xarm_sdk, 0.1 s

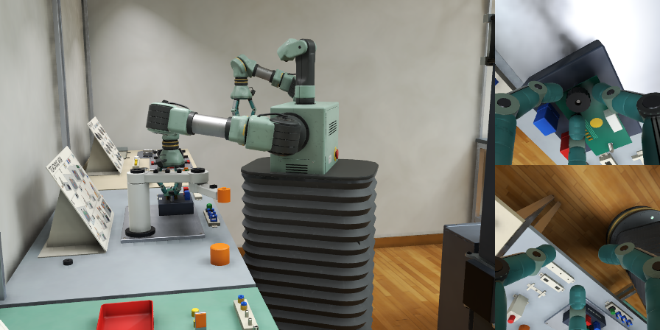R 422 -519 298, 0 1 -100, -69 72 1, 49, tips 0 -33 147, 28 16 146, -28 16 147. L 512 1 89, 0 0 -100, 87 50 0, 34, tips 0 25 147, 22 -13 146, -22 -13 147. Base. Camera -338 1688 522, 31 -93 -18, -95 -31 -1
right.set_servo_cartesian([421.8, -518.8, 297.7, 179.6, 0.3, -136.1])
right.set_gripper_position(295)
right.move_thumb(0.0, -32.9, 146.7)
right.move_index(28.1, 15.9, 146.1)
right.move_middle(-28.3, 16.5, 146.9)
left.set_servo_cartesian([512.3, 0.8, 89.4, -179.9, 0.1, 119.8])
left.set_gripper_position(206)
left.move_thumb(0.0, 25.1, 146.8)
left.move_index(21.7, -12.8, 146.1)
left.move_middle(-21.8, -13.0, 146.7)
base.move(0.0, 0.0, 0.0)

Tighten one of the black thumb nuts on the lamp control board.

right.set_servo_cartesian([421.8, -518.7, 297.8, 179.7, 0.3, -136.1])
right.set_gripper_position(292)
right.move_thumb(0.0, -32.3, 146.9)
right.move_index(28.2, 15.9, 146.1)
right.move_middle(-27.7, 15.9, 146.8)
left.set_servo_cartesian([512.5, 0.6, 88.6, -179.9, 0.0, 160.8])
left.set_gripper_position(187)
left.move_thumb(0.0, 22.6, 146.3)
left.move_index(19.7, -11.9, 145.6)
left.move_middle(-18.8, -11.0, 145.7)
base.move(-0.1, 0.0, 0.0)
